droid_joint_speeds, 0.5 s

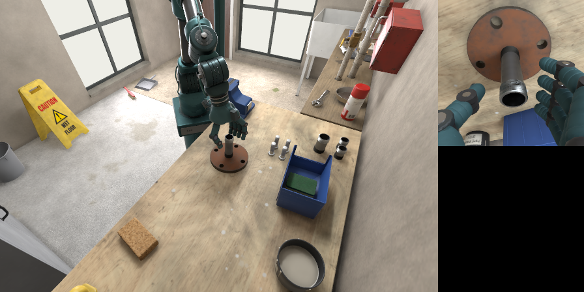R joints -1 11 118 -11 39 -108, 493 62 108, 19 15 -97, -46 89 5, 64, tips 0 -42 144, 35 40 147, 12 40 147, -12 40 146, -35 40 147. Camera 1040 -107 650, -68 17 -71, 25 97 -1

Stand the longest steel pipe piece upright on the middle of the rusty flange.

[0.05, -0.20, -0.17, -0.08, 0.36, 0.08, 0.48, 0.000, 0.000, 0.000, 0.000, 0.000, 0.000, 0.000, 0.000, 0.000, 0.000, 0.000, 0.000, 0.000, 0.000, 0.000]
